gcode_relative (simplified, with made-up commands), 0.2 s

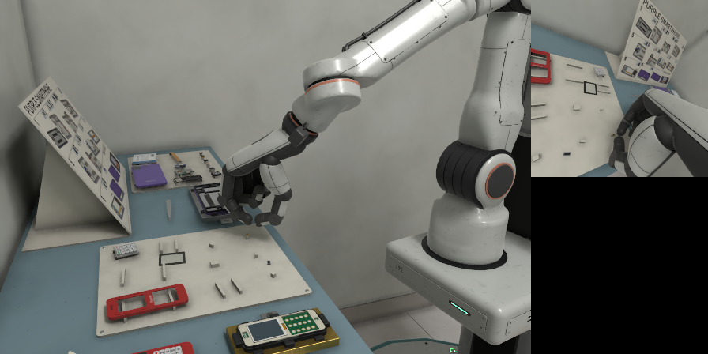R 506 -110 28, -1 1 -100, 63 -78 -1, 0, tips 25 53 154, 26 79 156, 9 62 103, -14 57 92, -30 56 83. Base. Camera 830 577 394, -43 -84 -34, -89 46 -1

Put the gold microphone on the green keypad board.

G91 G1 X-1.7 Y-4.8 Z-1.2 A-0.1 B0.0 C2.0 S0.0
M100 (little) -0.4 0.3 -1.0
